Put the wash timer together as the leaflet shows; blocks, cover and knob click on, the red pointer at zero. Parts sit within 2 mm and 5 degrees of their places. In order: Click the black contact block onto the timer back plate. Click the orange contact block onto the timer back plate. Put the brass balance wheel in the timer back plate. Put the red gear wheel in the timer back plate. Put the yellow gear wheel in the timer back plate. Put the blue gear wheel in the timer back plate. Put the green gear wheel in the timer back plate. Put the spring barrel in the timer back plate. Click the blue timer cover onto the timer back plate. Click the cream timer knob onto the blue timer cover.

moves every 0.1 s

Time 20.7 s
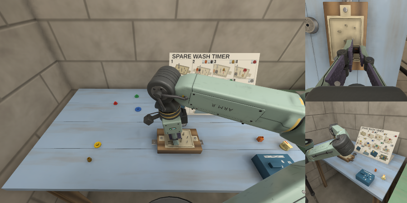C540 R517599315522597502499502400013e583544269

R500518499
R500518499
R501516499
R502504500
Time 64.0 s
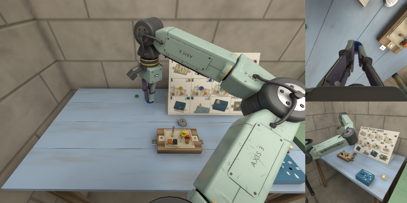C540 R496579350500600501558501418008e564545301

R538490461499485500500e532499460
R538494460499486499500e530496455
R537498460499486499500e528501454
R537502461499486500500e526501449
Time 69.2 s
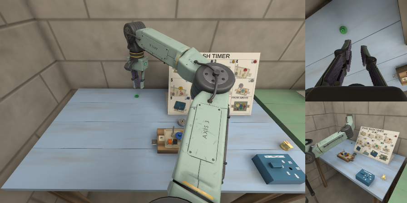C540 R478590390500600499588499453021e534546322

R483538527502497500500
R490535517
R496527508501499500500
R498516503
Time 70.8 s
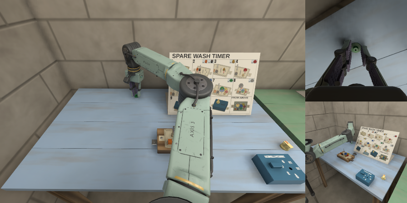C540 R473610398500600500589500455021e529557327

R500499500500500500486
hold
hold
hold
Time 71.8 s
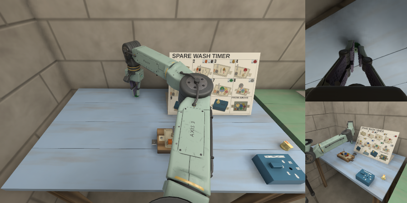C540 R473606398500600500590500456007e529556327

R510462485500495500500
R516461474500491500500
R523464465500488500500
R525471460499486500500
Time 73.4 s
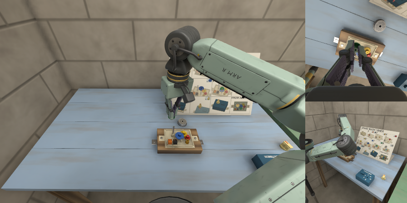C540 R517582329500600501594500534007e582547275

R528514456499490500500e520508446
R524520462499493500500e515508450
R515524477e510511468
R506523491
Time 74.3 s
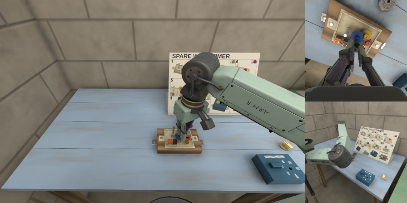C540 R525593316500600500591500541007e589553256

R499504500
R499506500
R500506500
R501506500
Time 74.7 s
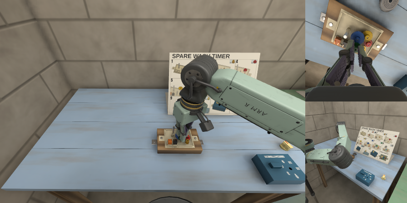C540 R524595316500600500591500541007e589554257

R500506500
R500505500
R500505500
hold
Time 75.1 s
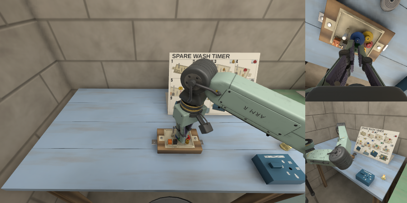C540 R524597316500600500591500541007e589556256

hold
hold
R500500500500500500505
hold
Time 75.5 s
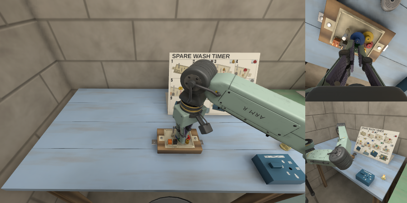C540 R524597316500600500591500541009e589556256

hold
hold
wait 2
R500486500
R501474504500501500538
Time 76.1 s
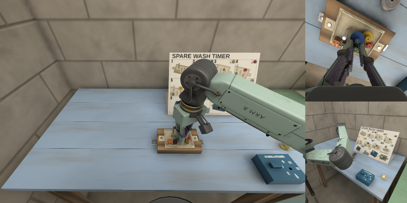C540 R524595316500600500591500541013e589555256

R505475521500504500500
R510485541500508500500e491486523
R513500553500512500500e490490529
R514511555500514500500
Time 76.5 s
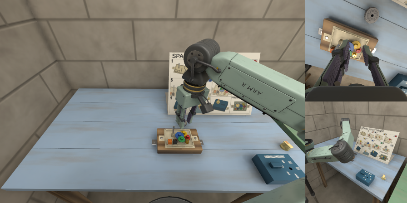C540 R528589330500600500595500532033e586550264

R512524548501516500500
R510533538501516499500
R506533524501514499500
R503528512501510499500
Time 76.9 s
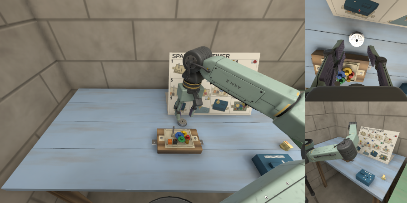C540 R532600346500600499599500511051e584553274

R501516503501506500500
R500506500
hold
hold
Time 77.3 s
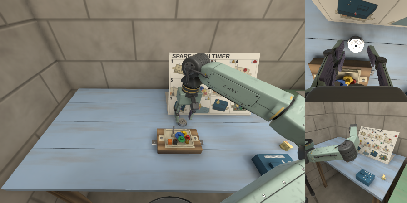C540 R532604346500600500600500506051e584554274

R500505500
R500509500
R500511500
R500510500
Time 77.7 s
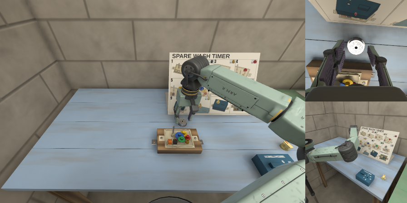C540 R532607347500600500600500506051e585556274

R500507500
R500504500
R500502500
hold
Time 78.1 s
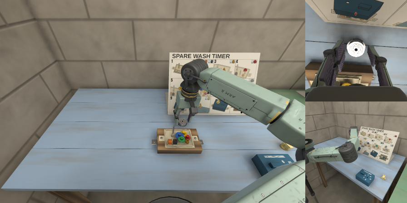C540 R532609346500600500600500506051e585557274

hold
R500500500500500500482
hold
hold
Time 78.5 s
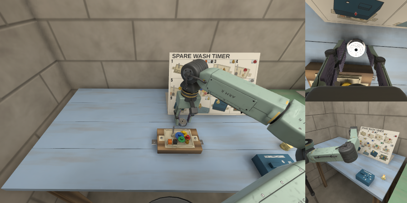C540 R532609346500600500600500506043e585557274

hold
hold
hold
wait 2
R499486499500501500500
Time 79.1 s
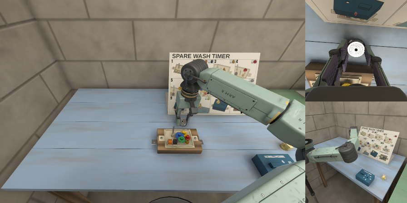C540 R532609346500600500600500506036e585557274

R498472497500502500500
R495457492500504500500
R491452486500507500500
R485452476500509500500e494469486
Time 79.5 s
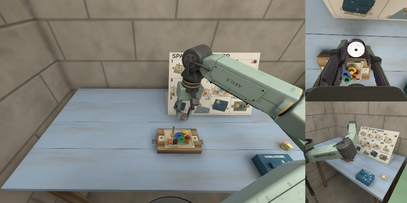C540 R530594343500600500600500500036e583549272

R478459467500509500500
R474473461499508500500
R474486460499508501500
R479499467499507501500
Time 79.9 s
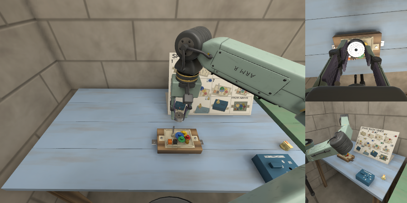C540 R521582329500600501599500488036e582540265

R485506477499505501500
R492507489
R497504496499501500500
R500501499
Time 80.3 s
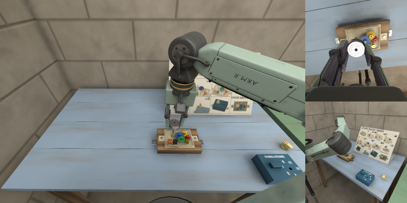C540 R516583323500600500599500484036e582539263

hold
hold
R500502500
R499504500
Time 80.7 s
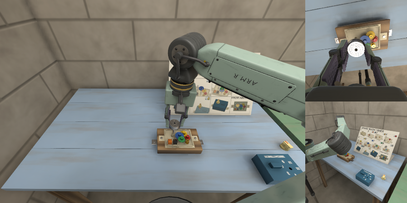C540 R517584323500600500599500484036e582539263

R499505500
R500506500
R500510500e502502498
R500514500e502503498
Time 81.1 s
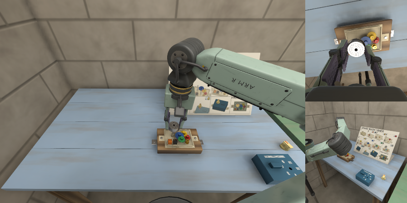C540 R516587323500600500599500484036e583540263

R500516500e502505500
R500516500e503507500
R500516500e503506500
R500515500
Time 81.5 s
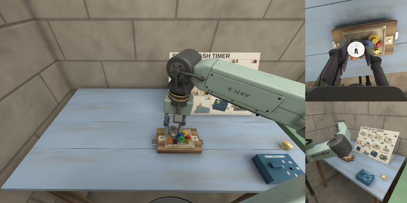C540 R516594323500600500599500484036e583542263

R500511500
R500507500
R500503500
hold
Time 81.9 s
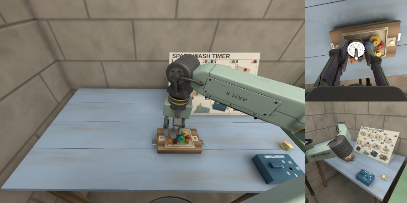C540 R516596323500600500599500484036e584543263

hold
R500500500500500500510
R500500500500500500506
hold
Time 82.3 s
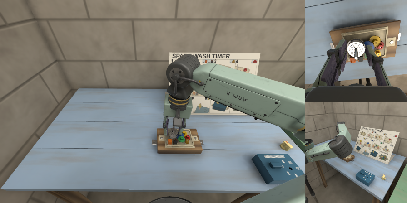C540 R516596323500600500599500484042e584543263

hold
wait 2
R500488500500500500486
R503475499500501500500
R517466494500504500500
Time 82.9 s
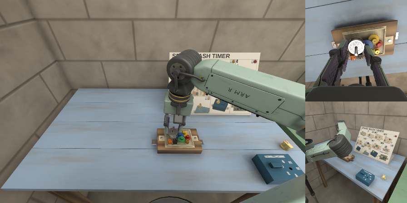C540 R517592323500600500599500483031e583542262

R534466488500508500500
R549473482500516500500e507499450
R557482479500523500500e505502443
R561490477499528500500e502504442
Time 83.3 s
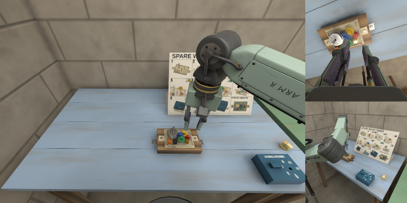C540 R534581316500600501593501464028e586542245

R563495477499530500500e499506445
R563498477499531500500e496505449
R563501476499532499500e494506453
R564504476500532499500e492506458
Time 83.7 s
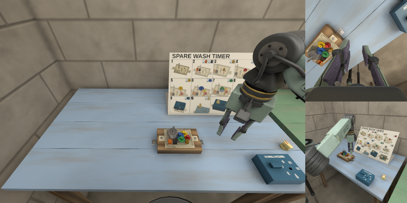C540 R560579307499600500569501428028e584544223

R562508477500531499500e491505464
R562512477499531499500
R560517478499531499500
R553522481500530499500
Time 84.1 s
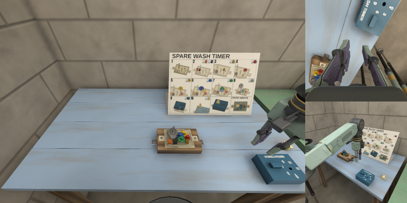C540 R584584297499600500532500405028e581547210

R542525484500527499500
R527525490500521499500
R515522495499514499500
R505513499500506499500
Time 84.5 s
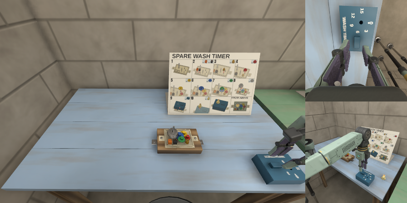C540 R597593293499600500502500400028e581551206

R501505500500502499500
R500501500
hold
R500501500
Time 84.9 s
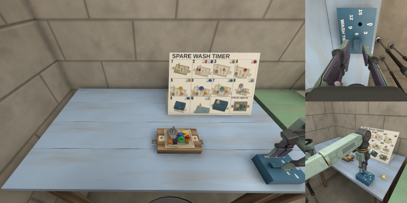C540 R597595293500600500500500400028e581551205

R500506500
R499511500
R499514500
R500513499
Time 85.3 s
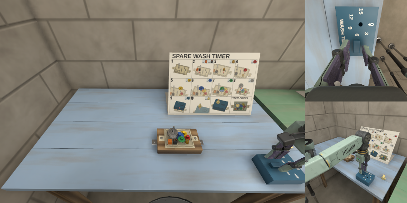C540 R597598293500600500501500400028e581553205

R501510499
R500506500
R500503500
hold
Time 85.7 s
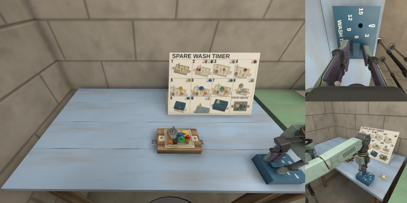C540 R597601292500600500501500400028e581555205

hold
R500500500500500500472
hold
hold
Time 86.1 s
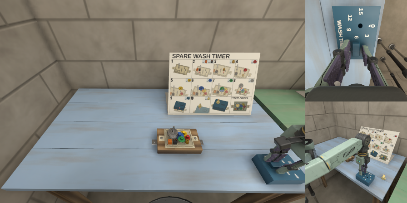C540 R597601292500600500501500400022e581555204

hold
hold
hold
hold
